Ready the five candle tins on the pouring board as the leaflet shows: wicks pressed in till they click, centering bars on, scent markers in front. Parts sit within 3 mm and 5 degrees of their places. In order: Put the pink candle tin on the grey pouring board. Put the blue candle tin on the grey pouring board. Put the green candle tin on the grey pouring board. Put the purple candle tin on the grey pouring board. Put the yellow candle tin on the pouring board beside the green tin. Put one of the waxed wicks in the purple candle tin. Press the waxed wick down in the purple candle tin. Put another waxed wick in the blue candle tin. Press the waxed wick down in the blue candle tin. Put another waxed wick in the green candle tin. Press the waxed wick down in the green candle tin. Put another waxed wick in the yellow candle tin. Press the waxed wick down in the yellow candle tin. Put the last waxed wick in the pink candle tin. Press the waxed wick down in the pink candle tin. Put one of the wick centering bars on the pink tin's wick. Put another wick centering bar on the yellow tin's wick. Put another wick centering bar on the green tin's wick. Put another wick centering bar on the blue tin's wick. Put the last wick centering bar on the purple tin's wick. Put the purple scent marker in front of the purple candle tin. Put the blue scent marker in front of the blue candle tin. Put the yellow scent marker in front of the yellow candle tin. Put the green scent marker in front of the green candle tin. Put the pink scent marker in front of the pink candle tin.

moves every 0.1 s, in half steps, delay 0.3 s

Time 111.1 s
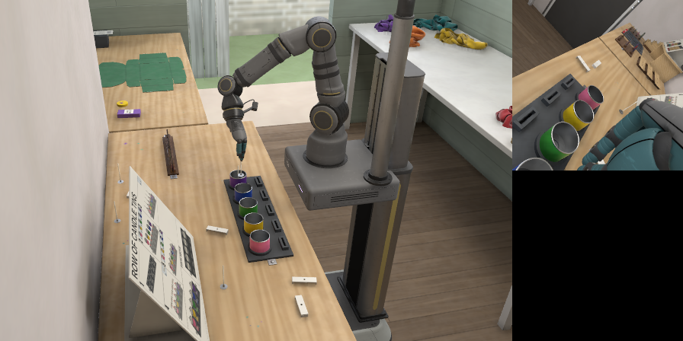C532 R490706593501600495522494403000t513533605i514545606m505537561e544616630

hold
hold
hold
hold
hold
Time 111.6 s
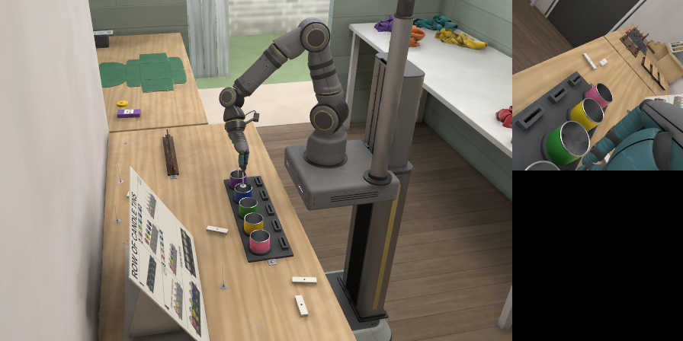C532 R491710593501600494522494403000t513533605i514545606m505537561e541617631

R498500504
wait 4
R500502500498500500500
R500506500
R502520500
R500534502498500500500
R500546502
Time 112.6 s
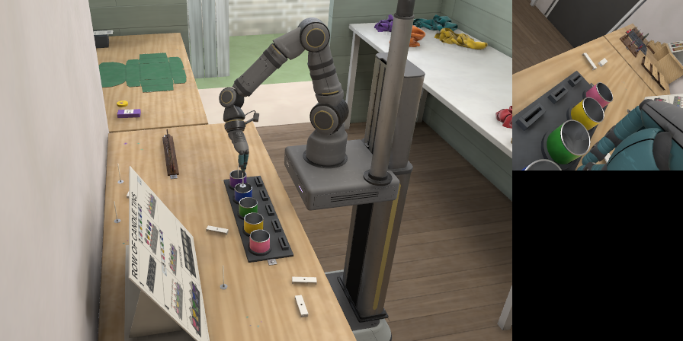C532 R490711593501600494522494403000t513533605i514545606m505537561e541617631

R500550502
R500544500
R500536500
R500526500
R498518502
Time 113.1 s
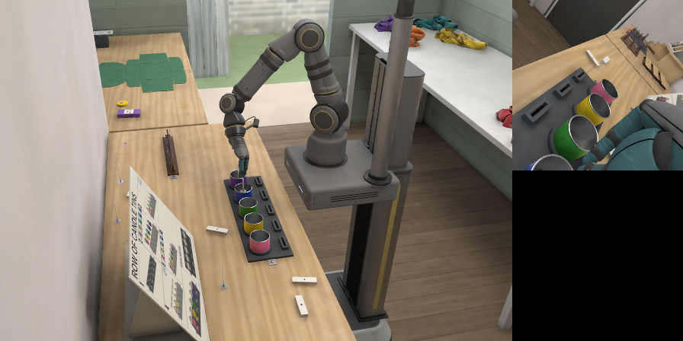C532 R491718593501600493522493403000t513533605i514545606m505537561e535619634

R498510502
hold
hold
R500500500
hold
